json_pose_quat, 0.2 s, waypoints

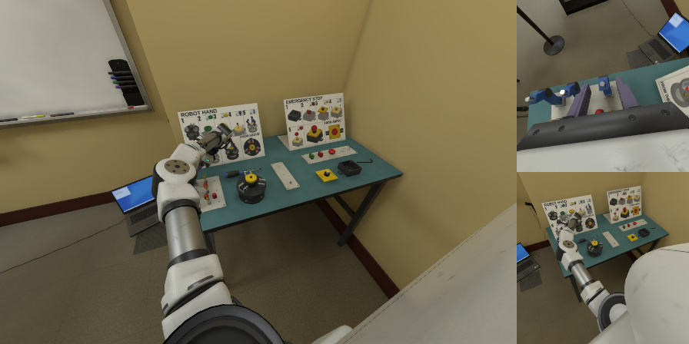R 912 -28 949, 7 71 -70, 99 -12 -1, 46. Base. Head -26 41. Camera 246 -37 1452, 68 -33 -65, -44 -90 0
{"arm": {"position": [0.912, -0.028, 0.949], "rotation": [0.261, -0.691, -0.611, -0.283], "gripper": 0.046}, "base": [0.000, 0.000, 0.000], "head": [-0.451, 0.711]}

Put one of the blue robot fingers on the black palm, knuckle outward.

{"arm": {"position": [0.913, -0.024, 0.942], "gripper": 0.032}, "head": [-0.448, 0.712]}
